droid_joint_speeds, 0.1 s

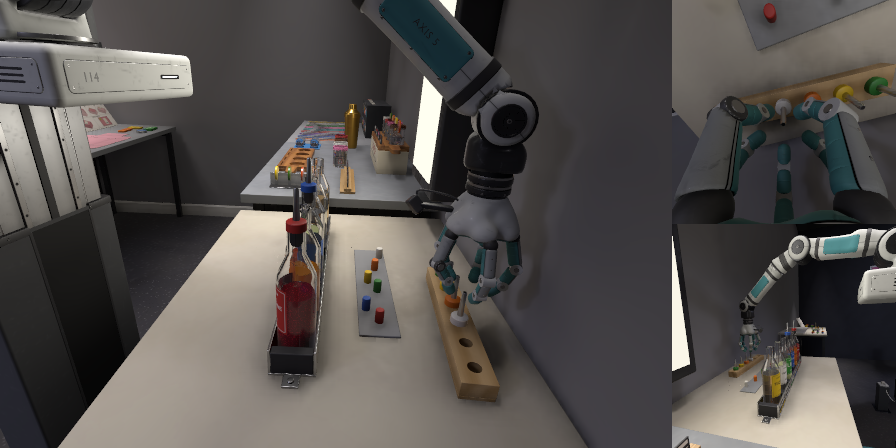R joints 1 73 57 0 49 -29, 746 -12 105, 1 0 -100, 88 47 0, 47, tips 0 -32 146, 30 -10 146, 19 26 147, -19 26 147, -30 -10 147. Torso joints 861. Base. Camera 625 -525 401, -17 91 -39, 98 20 4

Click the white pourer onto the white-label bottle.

[0.00, 0.26, -0.20, 0.00, -0.05, 0.00, 0.76, 0.000, 0.020, 0.000, -0.015, 0.005, 0.000, -0.010, -0.015, 0.000, 0.010, -0.015, 0.000, 0.015, 0.005, 0.000, 0.000, 0.000, 0.000, 0.00]
